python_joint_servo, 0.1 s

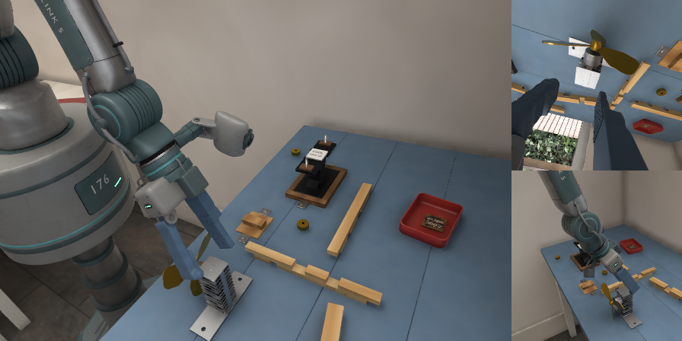R joints 20 36 127 -9 -12 6, 537 -178 941, 46 -13 -88, 29 96 1, 60. Torso joints 278. Base. Camera 733 -509 1340, -28 77 -58, 96 25 -12
arm.servo_j([0.352, 0.634, 2.217, -0.161, -0.208, 0.111])
arm.gripper.move(0.060)
torso.move(0.278)
base.move(0.000, 0.000, 0.000)

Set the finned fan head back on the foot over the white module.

arm.servo_j([0.359, 0.699, 2.205, -0.158, -0.261, 0.093])
